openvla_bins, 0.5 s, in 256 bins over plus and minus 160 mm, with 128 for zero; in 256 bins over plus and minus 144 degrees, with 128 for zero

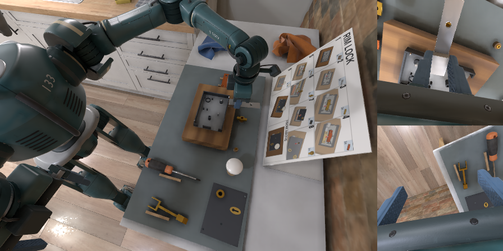R -240 161 343, 8 46 88, 44 -81 38, 110. L 169 -84 628, 8 46 89, -14 88 -44, 24. Base. Camera 656, -7 -47 -88

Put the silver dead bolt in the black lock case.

128 128 128 128 128 128 255 92 149 107 125 108 90 0 128 128 128
